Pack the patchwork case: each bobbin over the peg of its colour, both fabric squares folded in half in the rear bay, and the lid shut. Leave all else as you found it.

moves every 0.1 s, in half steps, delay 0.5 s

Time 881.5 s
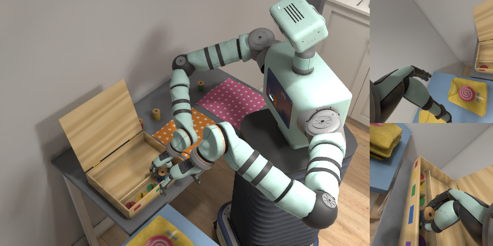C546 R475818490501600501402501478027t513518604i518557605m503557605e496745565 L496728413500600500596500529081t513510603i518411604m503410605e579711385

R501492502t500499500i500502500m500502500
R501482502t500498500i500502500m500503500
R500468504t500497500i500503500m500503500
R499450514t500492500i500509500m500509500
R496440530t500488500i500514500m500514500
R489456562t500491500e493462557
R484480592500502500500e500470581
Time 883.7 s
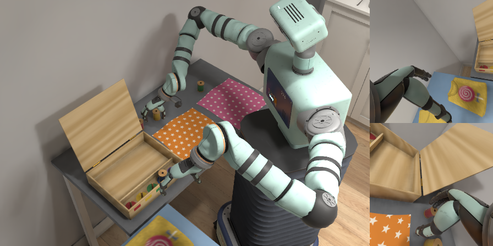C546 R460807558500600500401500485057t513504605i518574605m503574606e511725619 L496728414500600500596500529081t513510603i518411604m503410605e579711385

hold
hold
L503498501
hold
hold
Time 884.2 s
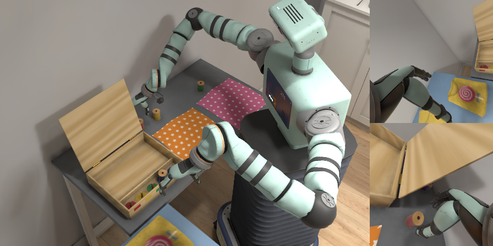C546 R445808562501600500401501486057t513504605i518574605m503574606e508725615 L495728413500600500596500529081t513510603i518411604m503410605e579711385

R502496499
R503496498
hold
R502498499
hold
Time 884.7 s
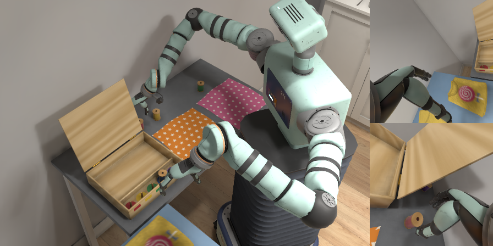C546 R445808561500600500401500486057t513504605i518574605m503574606e508725615 L496728413500600500596500529081t513510603i518411604m503410605e579711385

hold
R503496501 L503496501
hold
Re498504501 Le496502500
L503496501
R502496499e500510504 Le491512501
R500492500e500510507 Le489516502
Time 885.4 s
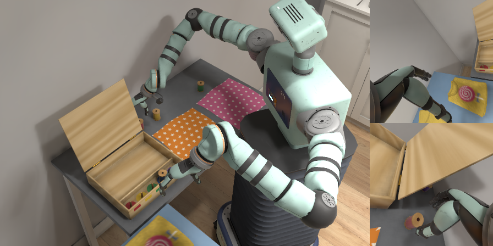C546 R445808561500600500401500486057t513504605i518574605m503574606e508725615 L496728413500600500596500529081t513510603i518411604m503410605e579711385

R503496501e500514507 L504496500e488520500
Re500514507 Le487518501
Re500512507 L503492501e488516503
R503496501e501520509 Le483524503
Re502520511 Le482524501
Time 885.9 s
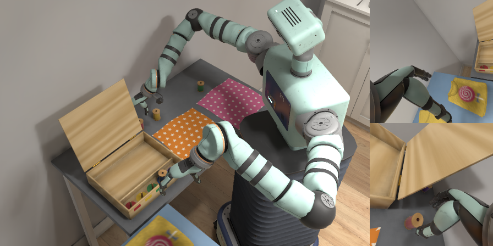C546 R445808561500600500401500486057t513504605i518574605m503574606e508726615 L496728414500600500596500529081t513510603i518411604m503410605e578712385

Re502518508 Le483522503
Re501520506 Le483522503
Re501522506 Le483522503
Re501522506 Le481522504
Re501526506 Le480524505
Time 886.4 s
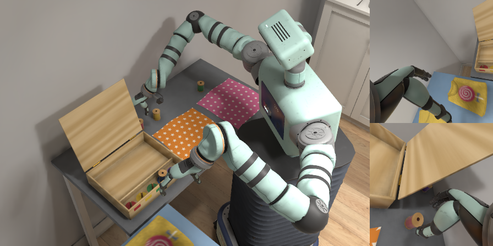C546 R445808561500600500401500486057t513504605i518574605m503574606e508730618 L496728413500600500596500529081t513510603i518411604m503410605e575717385

Re502530508 L503496501e477528504
Re502530508 Le477526504
Re500526504 Le480520505
Re499524503 Le482520505
Re500530504 Le478524506
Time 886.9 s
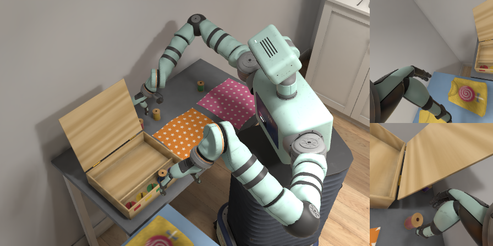C546 R445808561500600500401500486057t513504605i518574605m503574606e509735621 L496728414500600500596500529081t513510603i518411604m503410605e571723386

R502498499e500532504 L502500499e476524507
Re499532503 Le477522508
R502500499e499530503 Le479520507
Re498522501 L503498501e484514504
Re497514499 Le489510504
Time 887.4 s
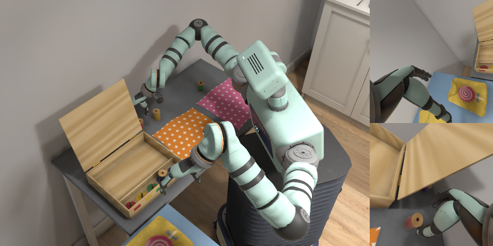C546 R446808561500600500401500486057t513504605i518574605m503574606e511743623 L496728414500600500596500529081t513510603i518411604m503410605e567729387

hold
R503500501
hold
hold
hold
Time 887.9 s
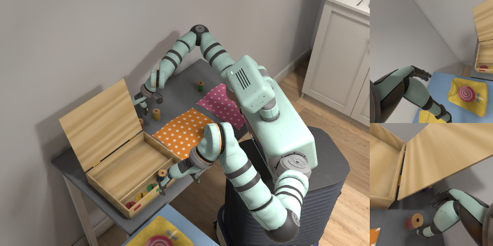C546 R445808561500600500401500486057t513504605i518574605m503574606e512750625 L495728413500600500596500529081t513510603i518411604m503410605e562734388

hold
R502512499t500505500i500496500m501495500
R503526501
R503538501i500496500m500495500
R503546501t500504500i500496500m500495500
R503540501500502500500t500504500i500495500m500495500
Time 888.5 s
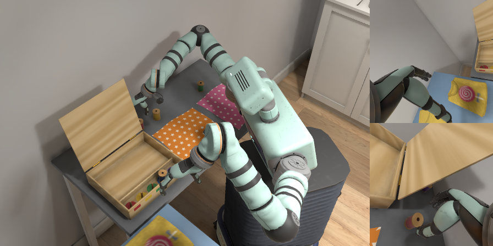C546 R445808561500600500401500486057t513504605i518574605m503574606e512751625 L496728413500600500596500529081t513510603i518411604m503410605e562735389

R503528501t500504500i500495500m500495500
R503514501t500504500i500495500m500494500 L503498501
Rt500504500i500495500m500494500
R502498499t500504500i500495500m500494500
Rt500504500i500494500m500494500
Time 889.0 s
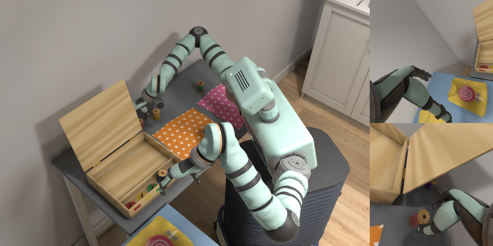C546 R445816561500600500401500486048t513509605i518570605m503569606e511753624 L496728413500600500596500529081t513510603i518411604m503410605e562735389

Rt500504500i500494500m500494500
Rt500505500i500494500m500494500
Rt500501500i500498500m500499500
R503496501t500506499i500497499m500498499
R503484501t501512498i500494498m500497498
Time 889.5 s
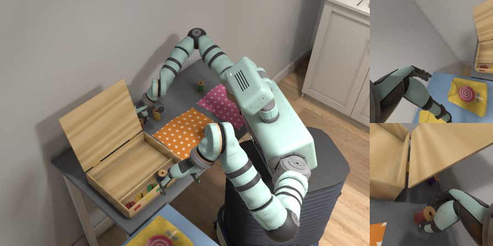C546 R446821561500600500401500487034t513515605i518562605m504560606e510754624 L496728414500600500596500529081t513510603i518411604m503410605e562735389

R504468500t501516496i499492497m500495497
R512446500m500495498
R523428500500502500500t500511498i499493499
R548426491499506498500t500511498i500492499
R569432479501510497500t500512497i500491498m501494498
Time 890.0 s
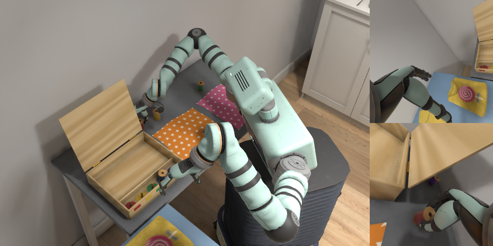C546 R446820561500600500401500487028t513516605i518557605m503557606e510754624 L496728414500600500596500529081t513510603i518411604m503410605e562735389

R567442457501510497500t500514497i500490497
R556454433500510496500t500515497m501494498
R534468414500510496500
R510482402500508496500t501515497
R491492397501506497500
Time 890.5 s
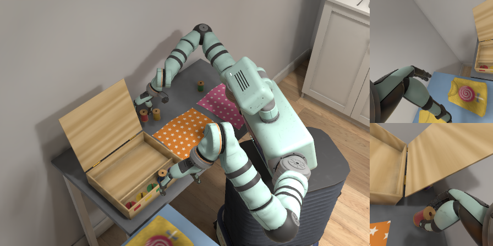C546 R453804560501600500400501490027t513517604i518557606m503556605e515750626 L496728414500600500596500529081t513510603i518411604m503410605e562735389

R482498397
R477502400500502500500
R475504404498504501500
R472506403499504503500
R470510404499504503500
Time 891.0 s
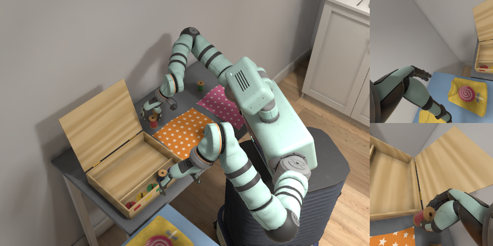C546 R462795536504600500400504499027t512517604i518556605m504556605e497748610 L495728413500600500596500529081t513510603i518411604m503410605e562735389

R472510403
R474510402498504504500
R476508403498506504500
R483508402498506504500
R486506400499506505500
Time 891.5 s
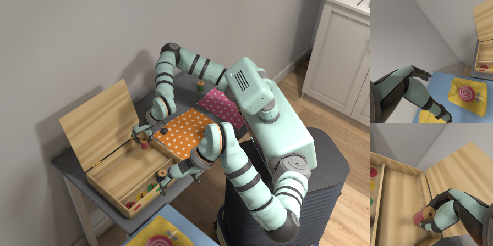C546 R455797511504600501400504503027t512517604i518556605m504556605e483748588 L496728413500600500596500529081t513510603i518411604m503410605e562735389

R490506402499506505500
R493506407498506504500
R493506416498506504500
R493504439
R493500465t502515497
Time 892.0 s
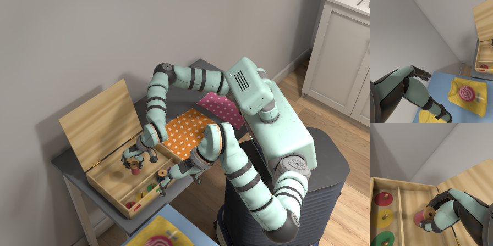C546 R448800480502600501400502508027t512517604i518556605m504556605e479751553 L496728413500600500596500529081t513510603i518411604m503410605e562735389

R495498487
Rt502513497i499493498
Rt502511498i499494499m500496499
hold
hold
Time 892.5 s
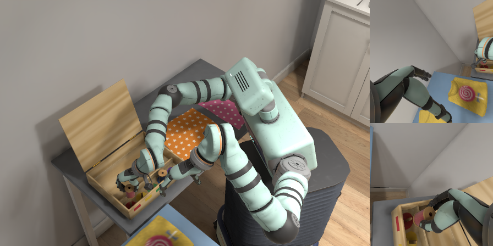C546 R447802459501600501401500513027t513517604i518556605m504556605e484755531 L496728413500600500596500529081t513510603i518411604m503410605e562735389

Rt500511498
hold
R501496506
hold
R502496503
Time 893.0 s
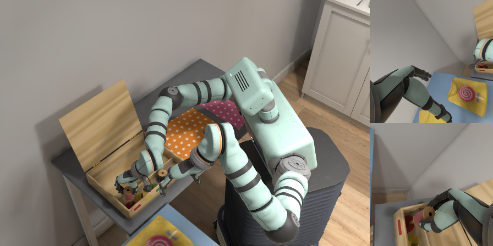C546 R446802459500600500401500512027t514517605i518557606m503556605e484755531 L496728413500600500596500529081t513510603i518411604m503410605e562735389

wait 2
R504510502
R502524503499502503500
R502528503t499511498
R502528503
R502530503
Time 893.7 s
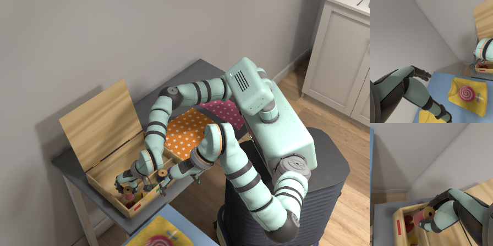C546 R446802459500600500401500512027t514517605i518557606m503556605e484755531 L496728413500600500596500529081t513510603i518411604m503410605e562735389

R502532503
R502532503
R502528503
R502520503
R504512502
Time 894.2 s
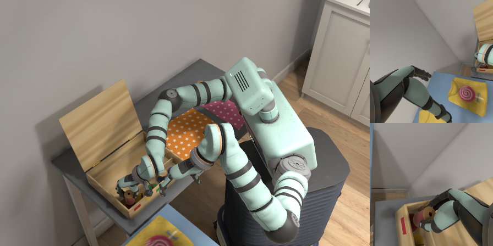C546 R446810459499600500401499513027t513517604i518557606m503556606e483759531 L496728413500600500596500529081t513510603i518411604m503410605e562735389

R504504502
R502500503
hold
hold
R499496503t500508499i500495499m500497499
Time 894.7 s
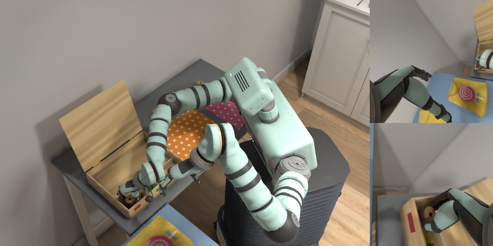C546 R446818459499600500401499513027t513517604i518557606m503556606e483764531 L496728413500600500596500529081t513510603i518411604m503410605e562735389

R499494503t500503500i500498500m500499500
R498494504t500499500i500501500m500501500
R498492504t500499500i500502500m500502500
R499482503t500499500i500503500m500503500
R500466504t500499500i500503500m500503500
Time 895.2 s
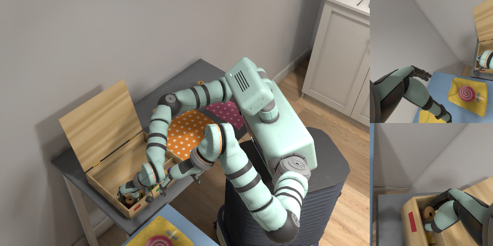C546 R446819459499600500401499513027t513517604i518557606m503556606e483764531 L496728413500600500596500529081t513510603i518411604m503410605e562735389

R502446515500498500500t500496500i500507500m500507500
R505436532499496498500t500490499i500512499m500512499
R509450564499492498500t500489499i500514499m500514499
R515470595499488498500t500493500
R520482606501486497500t500498500e481478612
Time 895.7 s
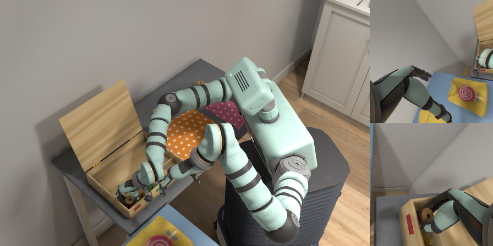C546 R445816459499600500401499513033t513513605i518559606m503559606e483763531 L496728413500600500596500529081t513510603i518411604m503410605e562735389

R522486607501486497500i500501500m500502500
R528484604501486497500
R531482602501486495500
R532480604501486495500
R534480603502488496500
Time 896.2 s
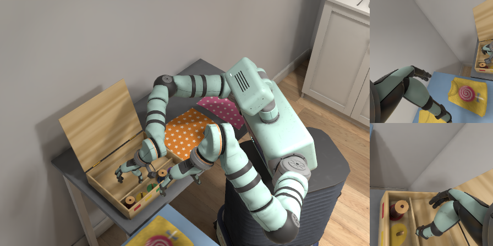C546 R448804478499600498400499504058t513503604i518574605m503574605e478753553 L496728413500600500596500529081t513510603i518411604m503410605e562735389

R535480602502488496500
R537478601501488495500
R534478600501488495500
R531480602501488495500
R525484603501488497500
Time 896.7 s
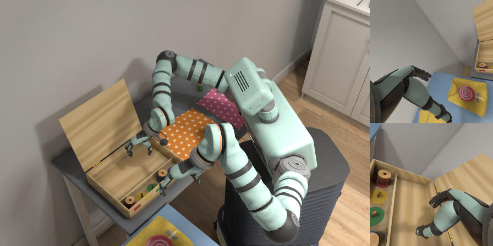C546 R455800504501600498400501492057t513504604i518574605m503574605e480751579 L496728413500600500596500529081t513510603i518411604m503410605e562735389

R519492605501490497500
R511500607501490497500
R503510606502490499500
R498520605503492501500
R495528600502494503500
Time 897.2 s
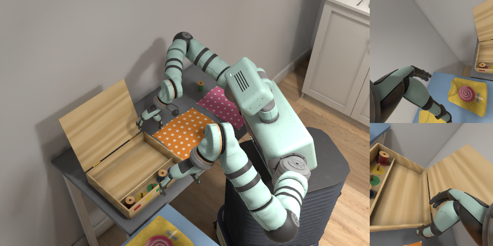C546 R463795532504600498402503480057t513504604i518574605m503574605e495749609 L496728413500600500596500529081t513510603i518411604m503410605e562735389

R496538590500496504500
R496542578500498504500e555500515
R500534556502498503500
R503522533502498503500
R502510515
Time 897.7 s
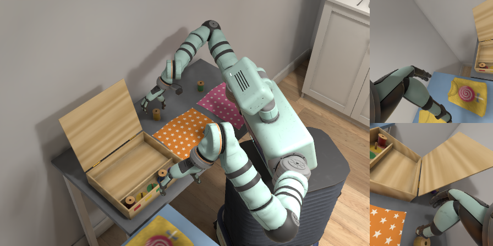C546 R464798561504600499404503471057t513504604i518574605m503574605e524748630 L496728414500600500596500529081t513510603i518411604m503410605e562735389

hold
hold
hold
hold
hold
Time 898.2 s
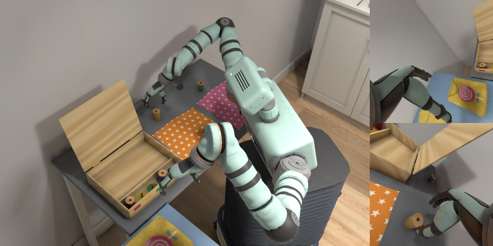C546 R463808577500600500405500469057t513504604i518574605m503574605e539747634 L496728414500600500596500529081t513510603i518411604m503410605e562735389

R502496496
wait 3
R502510499t500506500i500494500m500495500
R503524498
R503536498i500494500m500495500
R502544499500502500500t500505500i500495500m500495500
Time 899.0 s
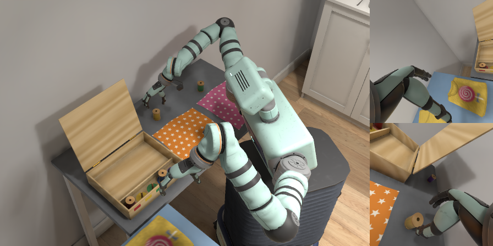C546 R463808577500600500405500469057t513504604i518574605m503574605e539747634 L496728414500600500596500529081t513510603i518411604m503410605e562735389

R503540501t500505500i500495500m500495500
R503528501i500495500m500495500
R502512499t500504500i500495500m500495500
Rt500504500i500496500m500495500
Rt500504500i500496500m500495500
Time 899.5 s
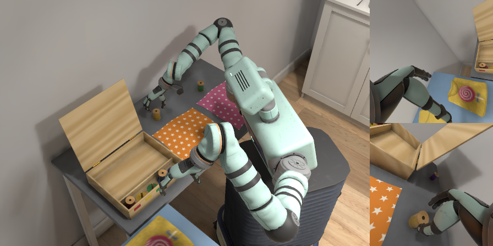C546 R463815576500600500405500469047t513510604i518568605m503569605e537748633 L496728414500600500596500529081t513510603i518411604m503410605e562735389

R503496501t500504500i500496500m500495500
Rt500504500i500496500m500495500
Rt500504500i500496500m500495500
Rt500499500i500496500m500501500
R502494499t500503500i500499500m500499500
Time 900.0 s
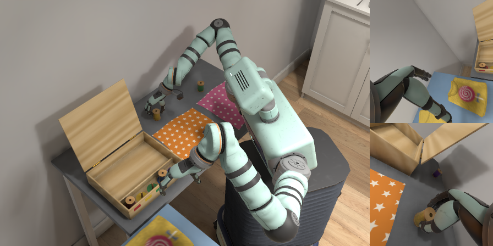C546 R463820576500600500405500470032t513516604i518560605m503561605e534748633 L496728414500600500596500529081t513510603i518411604m503410605e562735389

R502484499t500509498i499497499m500498499
R502466499t501514497i499495498m500495498
R503440494t501511498m500496499
R503422482500498500500i500494499m500495499
R504424454499498498500t500510498i500493499
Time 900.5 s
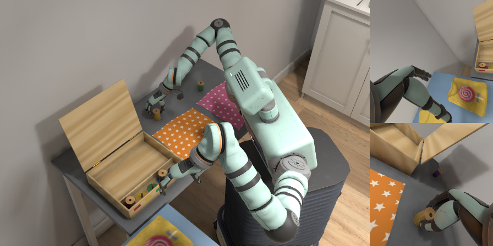C546 R463820576500600500405500470029t513516605i518557605m503559606e534748633 L496728414500600500596500529081t513510603i518411604m503410605e562735389

R503434425501498497500t500512497m501494498
R501450409501498497500t500513497i500492498
R502464402498498497500t501514497
R501474398m500494498
R502484395499500498500e392508440
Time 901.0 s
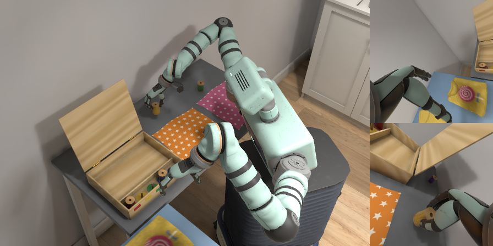C546 R464805571500600500405500469026t513519604i518557605m503558606e535747633 L496728414500600500596500529081t513510603i518411604m503410605e562735389

R499492394500502500500e394506427
R497498394e400504414
R492506394500502500500
R491508397498504501500
R491510397499504503500
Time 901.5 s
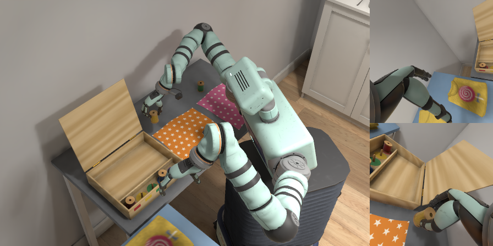C546 R464796547503600500405503468026t513519604i518556605m504558605e516749626 L495728414500600500596500529081t513510603i518411604m503410605e561735389

R488510399499504503500
R485512398499504503500
R485508398498504504500
R485506398498504504500
R486504400499504503500
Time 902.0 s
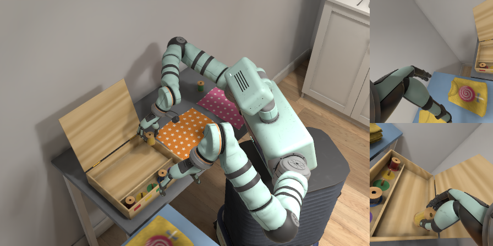C546 R461798514503600500404503471026t513519604i518556605m503558605e486750596 L496728413500600500596500529081t513510603i518411604m503410605e562735389

R489506405499504503500
R491504413498504504500
R494502437497504502500
R497502463
R499500487
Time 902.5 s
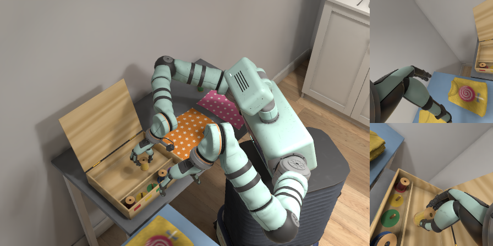C546 R457800488501600501403502475026t513519604i518556605m503558605e478751572 L496728413500600500596500529081t513510603i518411604m503410605e562735389

R500498500
hold
hold
hold
hold
